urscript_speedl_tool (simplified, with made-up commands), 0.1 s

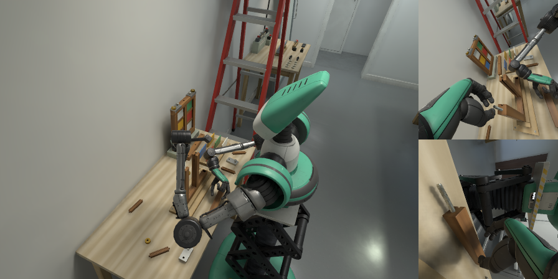R 103 1098 917, -25 71 -66, 93 0 -36, 42, tips 15 18 124, 24 75 125, 7 75 125, -10 40 66, -21 39 59. L -67 797 873, -1 100 0, 10 0 -99, 9, tips 15 -35 124, 24 -59 125, 6 -59 125, -10 -40 66, -21 -39 59. Base. Camera 1158, 3 62 78, 100 -5 0

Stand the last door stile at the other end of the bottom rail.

right: speedl(in_tool([0.043, 0.006, 0.045, 0.00, 0.00, 0.00]), a=5)
right: rq_move(143)
right: set_thumb([0.000, 0.000, 0.000])
right: set_index([0.000, 0.000, 0.000])
right: set_middle([0.000, 0.000, 0.000])
right: set_ring([0.000, 0.000, 0.000])
right: set_little([0.000, 0.000, 0.000])
left: speedl(in_tool([0.000, 0.000, 0.000, 0.00, 0.00, 0.00]), a=5)
left: rq_move(230)
left: set_thumb([0.000, 0.000, 0.000])
left: set_index([0.000, 0.000, 0.000])
left: set_middle([0.000, 0.000, 0.000])
left: set_ring([0.000, 0.000, 0.000])
left: set_little([0.000, 0.000, 0.000])
set_base([0.000, 0.000, 0.00])
